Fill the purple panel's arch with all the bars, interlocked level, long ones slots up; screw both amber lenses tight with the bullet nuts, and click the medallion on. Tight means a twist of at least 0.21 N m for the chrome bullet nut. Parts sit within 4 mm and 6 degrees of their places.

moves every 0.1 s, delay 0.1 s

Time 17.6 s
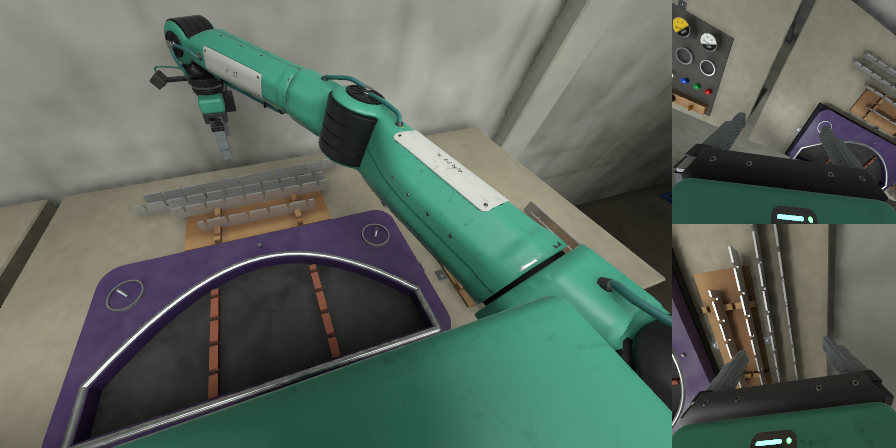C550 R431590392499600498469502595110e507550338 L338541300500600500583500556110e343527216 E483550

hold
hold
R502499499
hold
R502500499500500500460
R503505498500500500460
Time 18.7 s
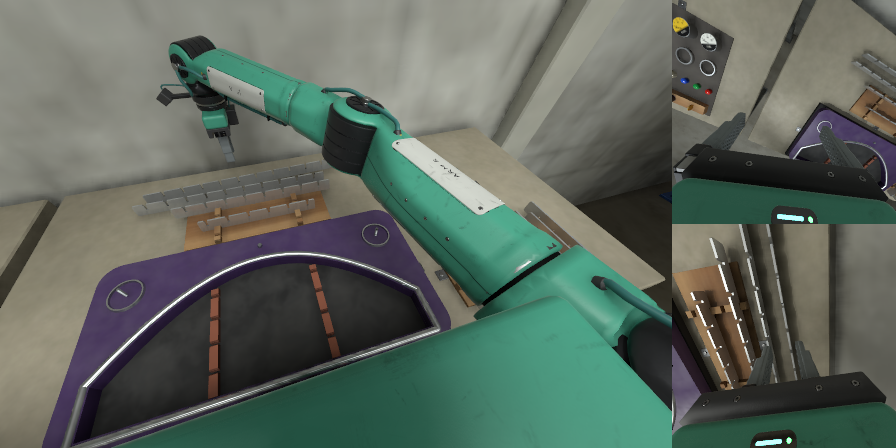C550 R432602392500600500469500595021e510557340 L338541300500600500583500556110e342527216 E483550

R502517498
R502508498
hold
hold
hold
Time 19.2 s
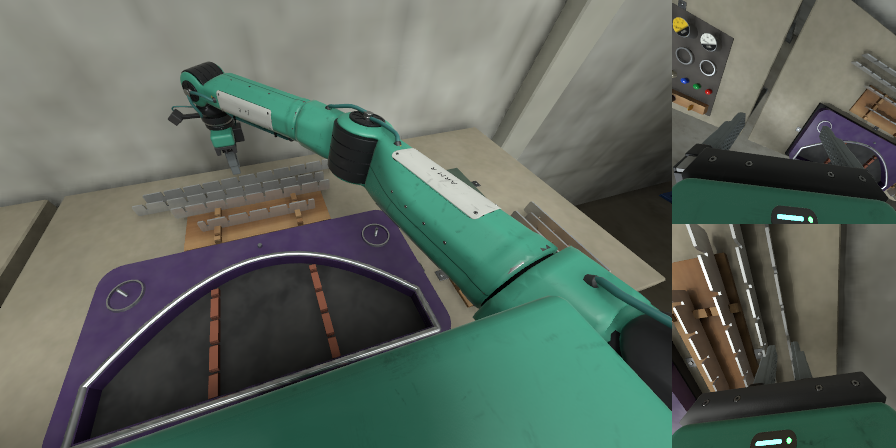C550 R432609392500600500469500595021e510560341 L338541300500600500583500556110e342527216 E483550

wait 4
R503498498
hold
hold
hold
R502506501
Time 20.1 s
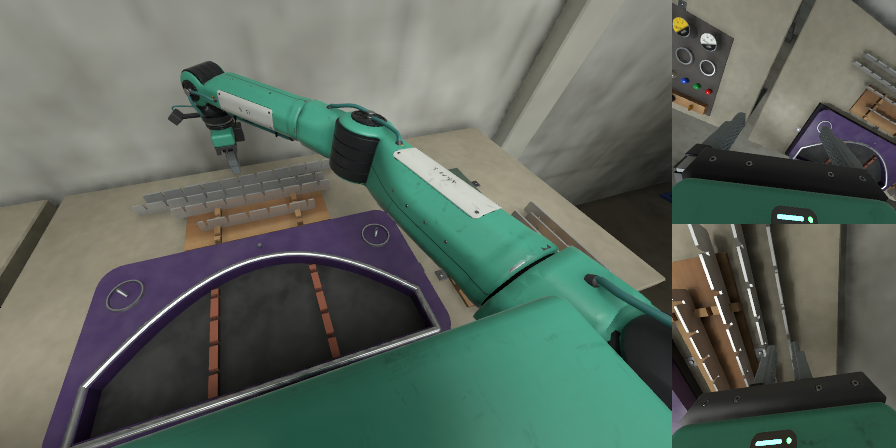C550 R432609391500600501469500595021e511560341 L338541300500600500583500556110e342527216 E483550

R503513504
R503519504499500500500
R503521503
R502519501
R502514500
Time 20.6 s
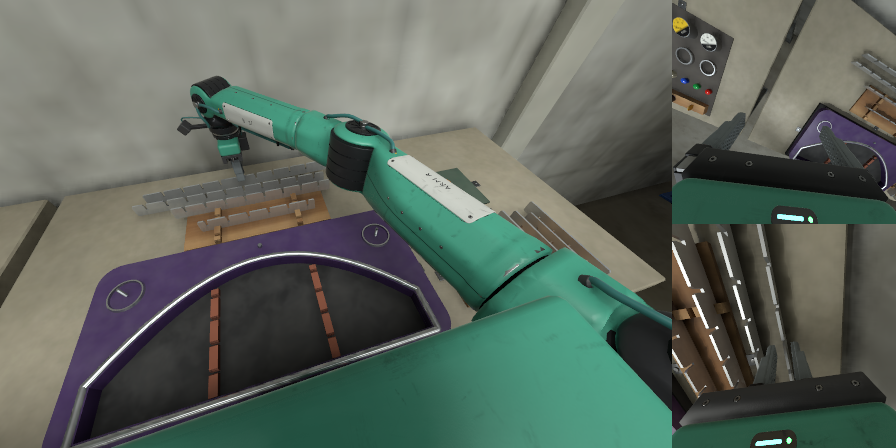C550 R433619393501600499469501595021e509565339 L338541300500600500583500556110e342527216 E483550

R502508498
R502503498
R502500499
R502499499500500501478
hold
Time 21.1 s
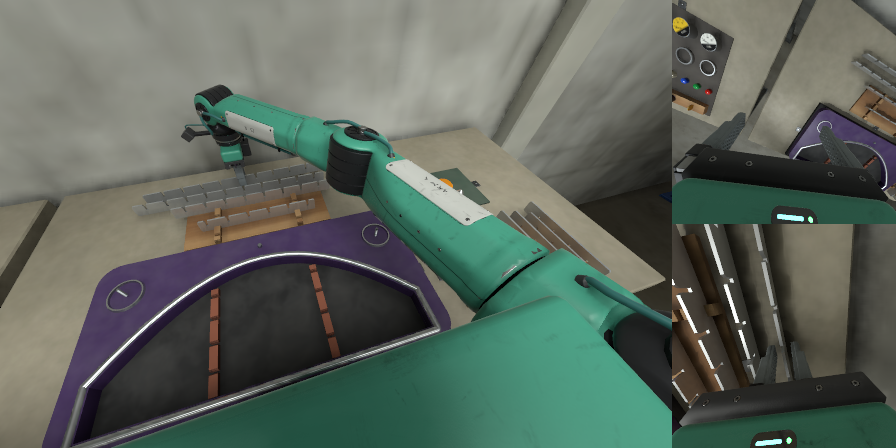C550 R433621393500600500469500595009e510566340 L338541300500600500583500556110e342527216 E483550

hold
hold
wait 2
R501494499
R501487499
R502472498
